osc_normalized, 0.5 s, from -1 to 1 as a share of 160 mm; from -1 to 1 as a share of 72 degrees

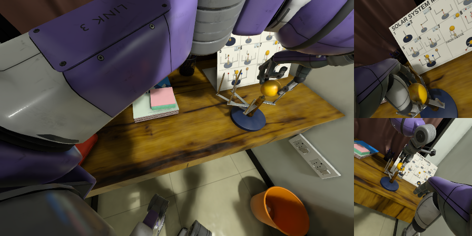R 399 -337 200, 21 15 -97, 79 56 26, 96, tips 15 -12 123, 21 106 124, 4 106 125, -13 107 122. L 584 -68 172, 0 0 -100, -54 -84 0, 41, tips 15 -18 124, 24 -74 125, 6 -75 125, -10 -43 56. Base. Head 30 55. Camera 182 36 418, 50 29 -82, 50 -87 0

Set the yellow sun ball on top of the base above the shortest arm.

[0.000, 0.000, 0.000, 0.000, 0.000, 0.000, -1.00, 0.000, 0.000, 0.000, 0.000, 0.000, 0.000, 0.000, 0.000, 0.000, 0.000, 0.000, 0.000, 0.002, 0.001, -0.011, 0.006, 0.002, -0.285, 0.45, 0.000, 0.000, 0.000, 0.000, 0.000, 0.000, 0.000, 0.000, 0.000, 0.000, 0.000, 0.000, 0.000, 0.000, 0.000, 0.000, 0.000]
